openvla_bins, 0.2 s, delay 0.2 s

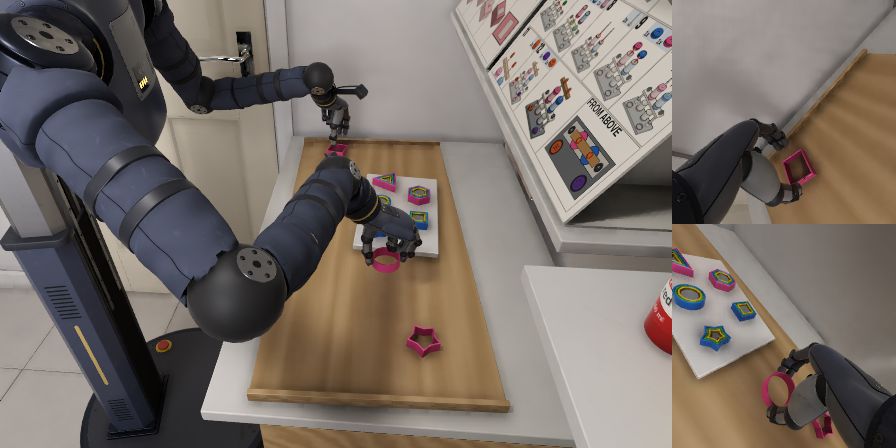R 97 59 863, 0 79 61, 96 -16 22, 48, tips 15 12 125, 24 75 126, 6 75 126, -10 41 57, -22 41 52. L 6 -245 1271, 0 79 61, -32 58 -75, 58, tips 15 -10 124, 24 -83 126, 6 -83 126, -10 -40 66, -21 -39 59. Base. Camera 660, 0 -79 -62

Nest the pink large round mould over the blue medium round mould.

129 105 157 128 117 120 88 128 128 128 128 128 128 128 128 128 128 128 128 128 128 128 128 128 128 128 128 128 156 128 128 128 128 128 128 128 128 128 128 128 128 128 128 128 128 128 128
